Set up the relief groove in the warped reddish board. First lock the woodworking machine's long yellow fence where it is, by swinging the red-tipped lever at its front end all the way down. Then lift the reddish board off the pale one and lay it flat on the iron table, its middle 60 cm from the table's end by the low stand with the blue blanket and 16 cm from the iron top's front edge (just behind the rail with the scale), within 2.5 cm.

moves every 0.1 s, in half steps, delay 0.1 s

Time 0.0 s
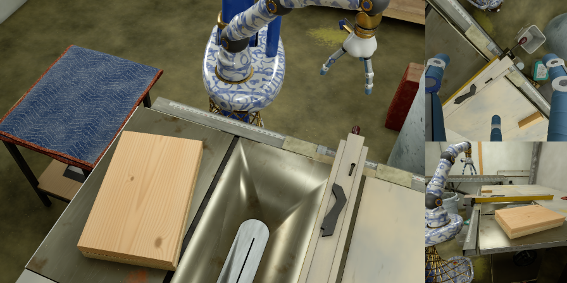C553 R599726486500600499600500492142t500418647i571541647m429541647e549699539

hold
R503506503t500506500i495497500m505497500
R510516507499496501500t500512500i490494500m510494500
R522532518496492501500t500511500i490494500m510494500
R536554530493490504500t500509499i491495499m509495499
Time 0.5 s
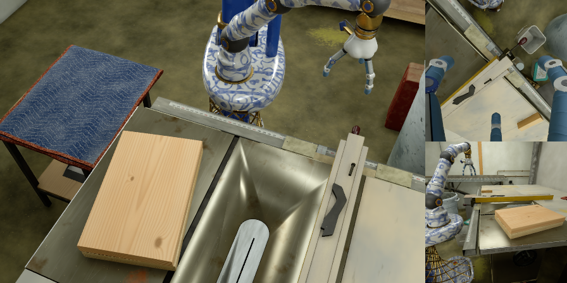C553 R601728487500600498600500494130t500427647i563536647m437536647e549699540

R544570535491486505500t500506500i491495500m509495500
R551578540491484505500t500505500i497498500m504498500
R554582543491484505500t500506500i496498500m504498500
R554584543491482505500t500501500i499499500m501499500
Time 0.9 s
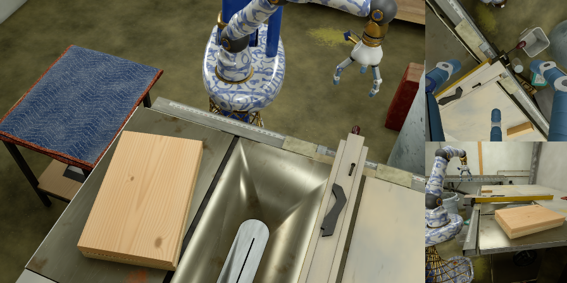C553 R611744494496600492600504504112t500435647i555532647m445532647e549695546

R554586543491482505500t500504501i487492500m513492500
R554584543490482507500t500499500i498499500m502499500
R554584543490484507500t500501500i498499500m502499500
R555586542491484505500t500502500i504503500m496503500
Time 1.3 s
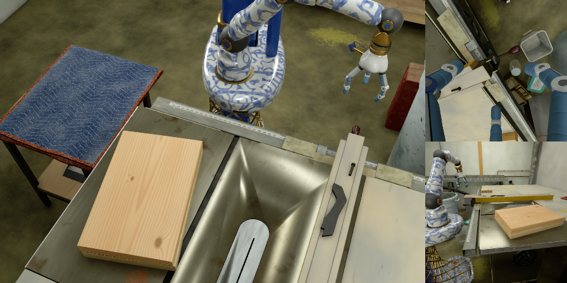C553 R622762503492598485598511516100t500438647i549528647m452528647e555697550

R554586537491484505500t500503500
R553588533493484504500
R550592522494488503500
R546596509496492501500
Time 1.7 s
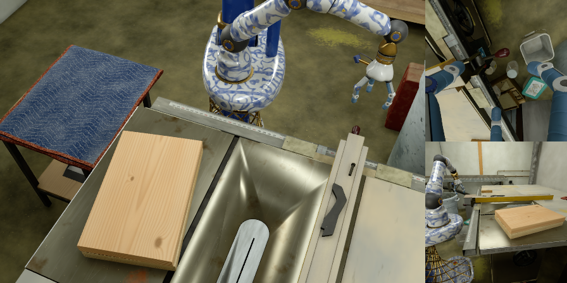C553 R634781510490597478595516527103t500440647i552530647m449530647e565703551

R541592497
R536586491
R527568488
R517546492
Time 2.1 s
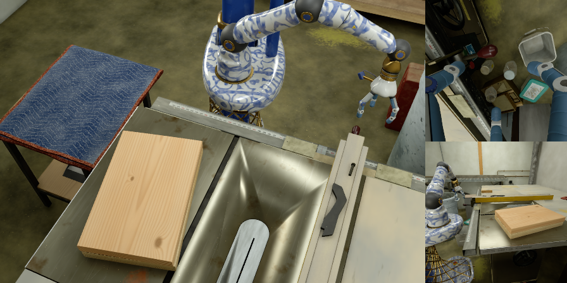C553 R643801510489597477594517529103t500440647i552530647m449530647e575714549

R510522496
R504508499
R500500500
hold
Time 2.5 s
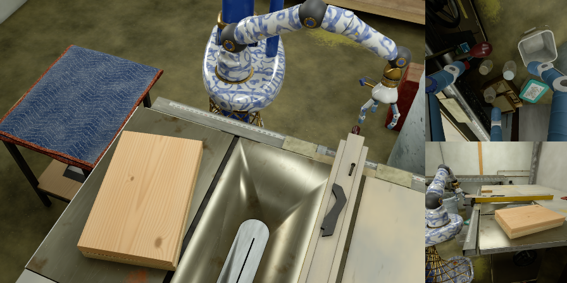C553 R645805509490597477594517529103t500440647i552530647m449530647e579718547

hold
hold
R500510500
R500524500
R499544499
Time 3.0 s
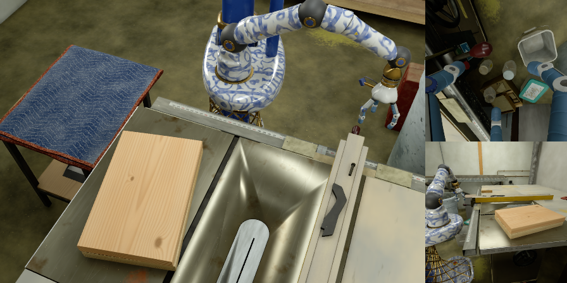C553 R645806509490597476594517529103t500440647i552530647m449530647e578718547

R500556500497500500500
R500562503496500501500
R501564507491500503500
R501564507486500505500
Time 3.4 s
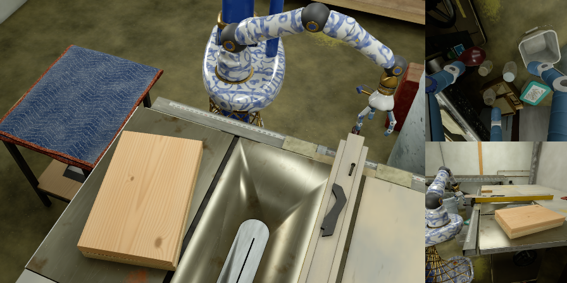C553 R645817509489596475594518528103t500440647i552530647m449530647e582723547

R501564504483500505500
R499564499481500506500
R496564493481500506500
R493562487481500506500t500500499
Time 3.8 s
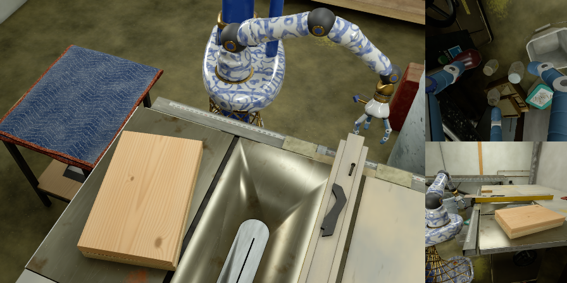C553 R645831509485592464593525526103t500440647i552530647m449530647e588731551

R489560480483498508500
R488556473483498508500
R487552468483500505500
R487542468484500504500
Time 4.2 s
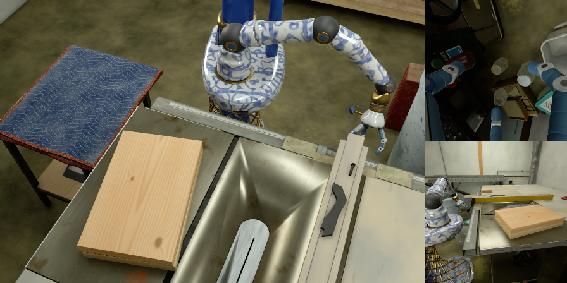C553 R643843505480586452591534522103t500440646i552530647m449530647e594742555

R488534470487500504500
R487528471487500504500
R488522473489498502500t500500501
R488516476491498503500
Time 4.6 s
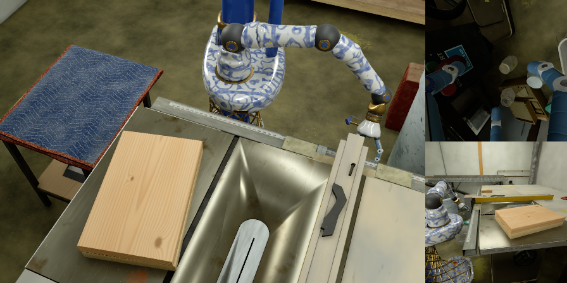C553 R640851498477580444590539518103t500440646i552530647m449530647e596751556

R491514478493500504500
R492512480
R492510480t500497501
Rt500496501
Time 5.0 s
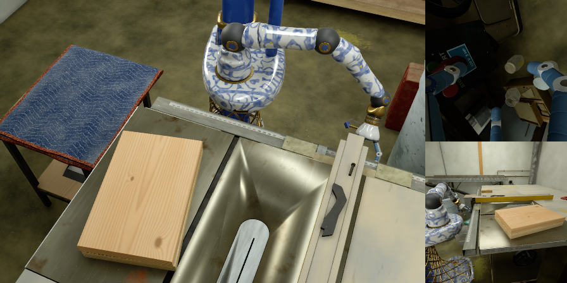C553 R640853496474575440589543515101t500443646i552530647m449530647e597755557

Rt500494501
hold
R496500490503496494500t500492500
R501488501504496493500t500491500
